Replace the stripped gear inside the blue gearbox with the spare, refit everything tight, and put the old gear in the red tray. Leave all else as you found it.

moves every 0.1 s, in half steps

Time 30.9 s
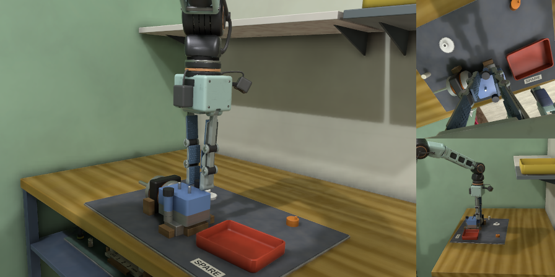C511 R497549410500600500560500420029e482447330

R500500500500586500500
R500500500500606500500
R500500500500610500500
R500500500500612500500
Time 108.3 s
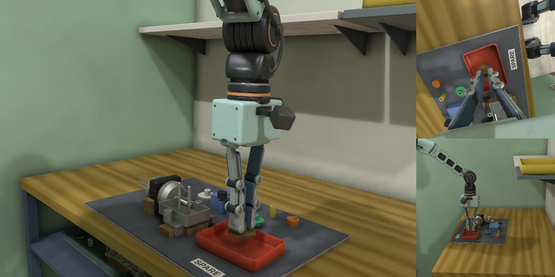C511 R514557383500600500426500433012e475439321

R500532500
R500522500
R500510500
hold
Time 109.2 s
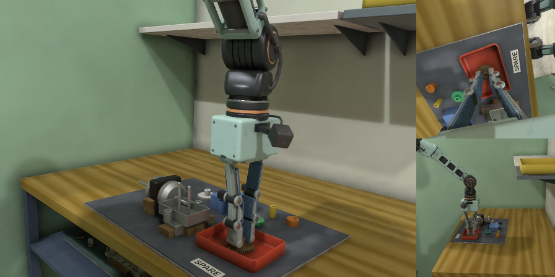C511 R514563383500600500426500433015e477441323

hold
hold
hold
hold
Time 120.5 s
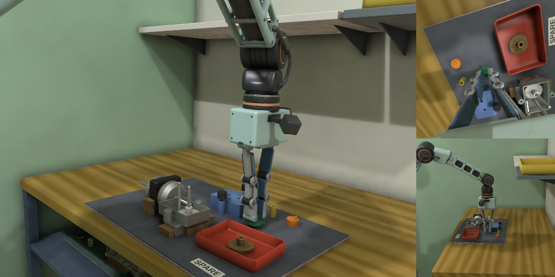C511 R522562406500600500426500433012e485454337

hold
hold
R497486500
R490470501
R472450501
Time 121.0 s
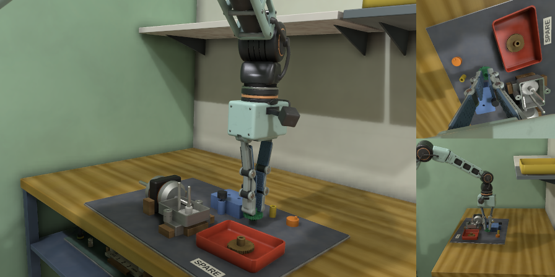C511 R521558406500600500426500433012e484452336

R450440501
R430432503
R419434502
R409440503
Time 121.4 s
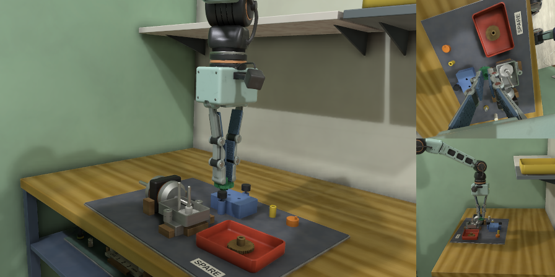C511 R507546407501600501426501433012e474443332

R409452503
R416472502
R432494501
R457510503
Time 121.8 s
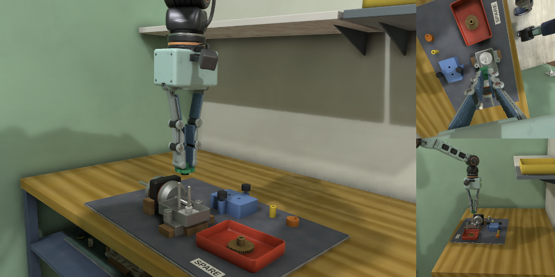C511 R488539407500600500426500433012e465437329

R481518503
R497514500
hold
R500500500
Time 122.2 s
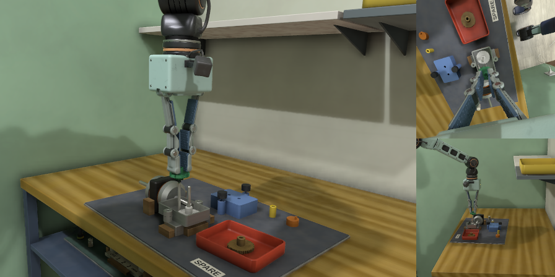C511 R487542407500600500426500433012e464437330

R500500500
R500502500
R500506500
R500516500
R500532500
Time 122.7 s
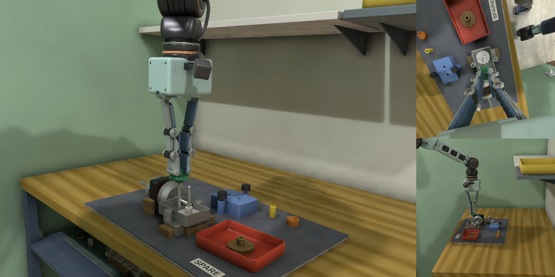C511 R487543407500600500426500433012e465437330

R500546500
R500554500
R500552500
R500538500
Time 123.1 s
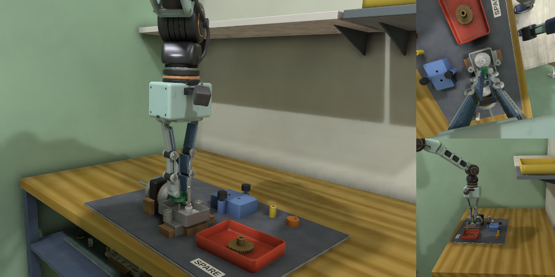C511 R487554407500600500426500433012e468440334

R500522500
hold
R499502498
hold
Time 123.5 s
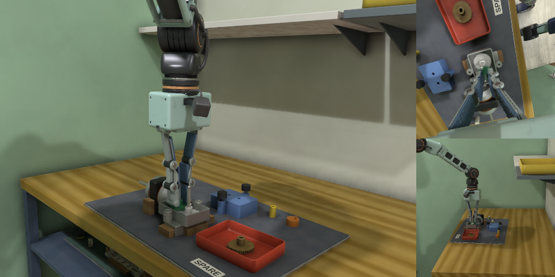C511 R487557407500600500426500433012e468441334

hold
R500500500500500500510
R500500500500500500508
hold
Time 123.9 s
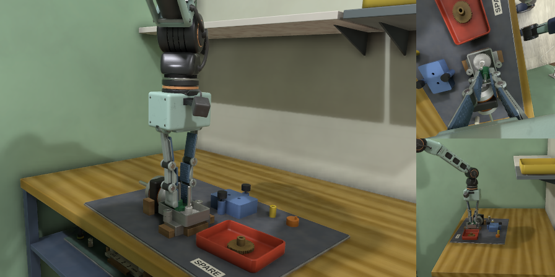C511 R487557407500600500426500433020e468441334

hold
hold
hold
R500486500
R500468500
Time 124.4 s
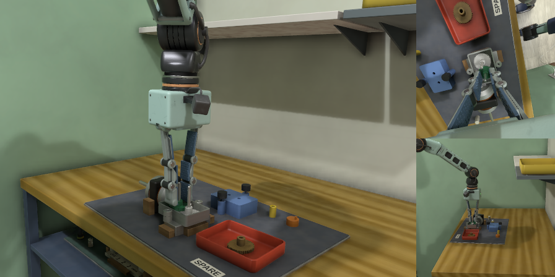C511 R487555407500600500426500433020e468441334

R500444500
R504428502
R518438505
R538458510500500500504
